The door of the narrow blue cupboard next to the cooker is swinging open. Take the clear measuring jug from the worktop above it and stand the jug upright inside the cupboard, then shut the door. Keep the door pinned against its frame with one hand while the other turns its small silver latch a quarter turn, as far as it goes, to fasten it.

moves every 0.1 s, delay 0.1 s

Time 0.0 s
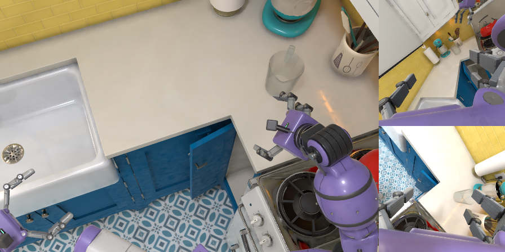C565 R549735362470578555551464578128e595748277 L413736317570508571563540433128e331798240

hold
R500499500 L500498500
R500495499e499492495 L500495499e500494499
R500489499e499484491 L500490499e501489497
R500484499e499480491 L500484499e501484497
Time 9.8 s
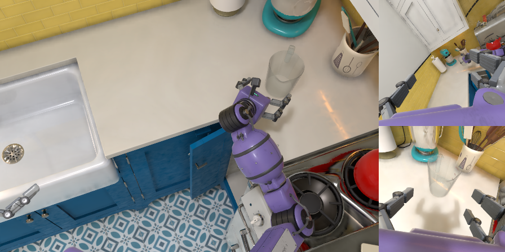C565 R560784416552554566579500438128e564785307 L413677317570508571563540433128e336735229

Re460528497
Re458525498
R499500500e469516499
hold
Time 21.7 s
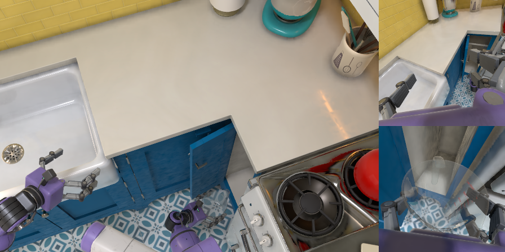C565 R526963363575553539547500412113e514900268 L414777350549549572582501443128e332803271

R500511500e501513500 Le501506508
R500510500e501511500 Le501505508
R500510500e501510500 L500501500e501505507
R500508500e501509500 Le501504506
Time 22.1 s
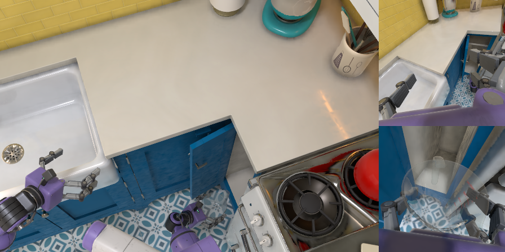C565 R526968363575553539547500412113e514905268 L415777350549550572582501443128e333806275

R499506500e501508500
R499505500e501506500 L500501500
R500505500e500505500
R500503500e500503500
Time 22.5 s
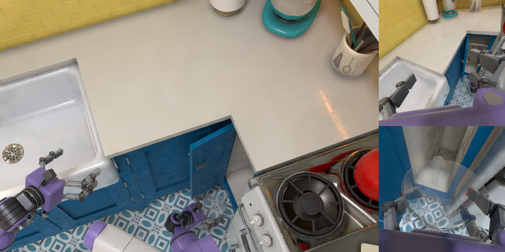C565 R525970363575553539547500412113e514907268 L415777350549549572582501443128e333807276

Re501501500
hold
hold
R502505505500499500500
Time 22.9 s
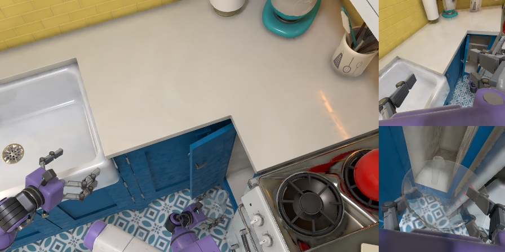C565 R525970363575553539547500412113e515908268 L415777350549549572582501443128e333807277

R505510511501498500500
R509514518500497500500
R513518523500497500500
R515518524500497501500
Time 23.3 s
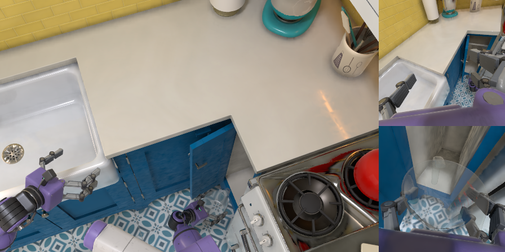C565 R528975369574552542549500413113e516908272 L415777350549549572582501443128e333807277

R516517521500496501500
R513512515
R508508510
R504504505500499500500
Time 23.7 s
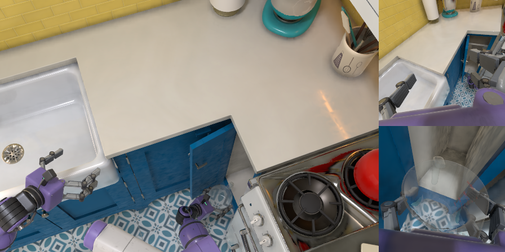C565 R534982377572553545553500415113e518908281 L415777350549549572582501443128e333807277

hold
hold
hold
R500500500
R501499502
